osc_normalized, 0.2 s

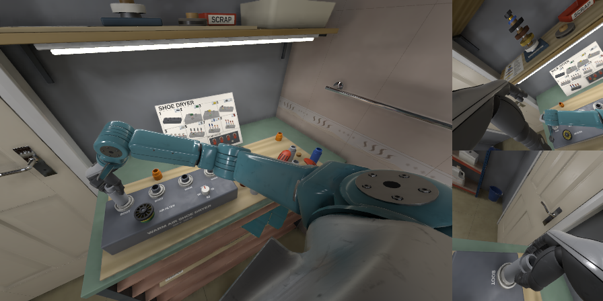R 564 17 163, -3 1 -100, 82 57 -2, 29, tips 14 23 124, 21 68 125, 4 66 125. L 401 -79 616, 0 0 -100, -100 0 0, 96, tips 15 12 123, 21 -106 124, 4 -106 125. Base. Camera 117 -57 563, 57 -51 -64, -67 -74 0

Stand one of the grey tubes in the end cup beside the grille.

[-0.001, -0.002, -0.052, 0.000, 0.000, 0.000, 0.70, 0.000, 0.000, 0.000, 0.000, 0.000, 0.000, 0.000, 0.000, 0.000, 0.000, 0.000, 0.000, 0.000, 0.000, 0.000, -1.00, 0.000, 0.000, 0.000, 0.000, 0.000, 0.000, 0.000, 0.000, 0.000, 0.000, 0.000, 0.000]
